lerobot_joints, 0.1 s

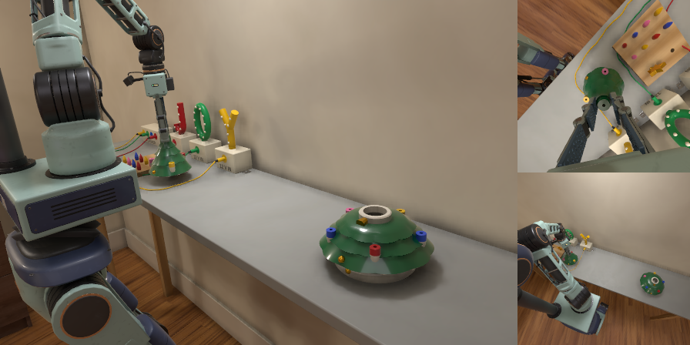R joints -72 26 -36 114 20 46 54, 356 293 149, 1 0 -100, 49 87 0, 30. Torso joints 381. Base. Camera -198 -901 438, 57 75 -32, 78 -62 -8
{"j1.pos": -71.8, "j2.pos": 26.1, "j3.pos": -35.8, "j4.pos": 113.6, "j5.pos": 20.2, "j6.pos": 46.2, "j7.pos": 53.8, "grip.pos": 22, "t1.pos": 380.9, "forward.pos": 0.0, "left.pos": 0.0, "turn_left.pos": 0.0}

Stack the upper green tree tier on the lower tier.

{"j1.pos": -71.3, "j2.pos": 19.8, "j3.pos": -38.7, "j4.pos": 115.9, "j5.pos": 15.9, "j6.pos": 49.6, "j7.pos": 53.4, "grip.pos": 16, "t1.pos": 381.0, "forward.pos": -0.1, "left.pos": 0.0, "turn_left.pos": 0.0}
